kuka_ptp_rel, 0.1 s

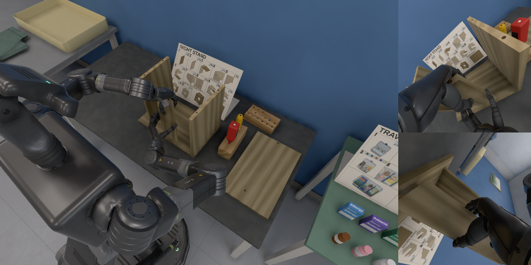R joints 56 8 -116 92 -52 -64 27, 430 132 174, 100 6 1, -6 100 -1, 84, tips 14 -3 125, 20 95 126, 3 96 126, -14 96 122, -28 94 107. L joints 62 37 -67 122 36 -97 73, 439 115 272, 0 0 -100, -100 -4 0, 44, tips 15 -17 124, 21 -77 126, 4 -76 125, -13 -78 122, -28 -79 109. Torso joints 356. Base. Camera 12 -408 1050, 44 36 -83, 63 -77 0

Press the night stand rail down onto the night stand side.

R: PTP_REL {A1 -0.21, A2 -0.09, A3 -0.06, A4 -0.40, A5 -0.26, A6 0.08, A7 0.27}
R: GRIP(68.7)
L: PTP_REL {A1 -0.52, A2 0.04, A3 -0.30, A4 -0.04, A5 -0.61, A6 0.38, A7 0.14}
L: GRIP(44.4)
